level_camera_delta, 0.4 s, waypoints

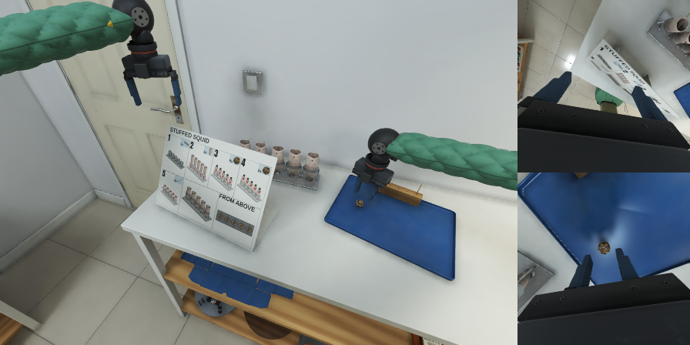R 373 567 578, 0 100 0, 64 0 -76, 43. L -298 261 656, 0 100 0, 100 0 0, 110. Base. Camera 636, 0 63 77, 100 0 0

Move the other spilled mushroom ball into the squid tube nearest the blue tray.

R498535498500500500497 L500500500500500500500 B500500500
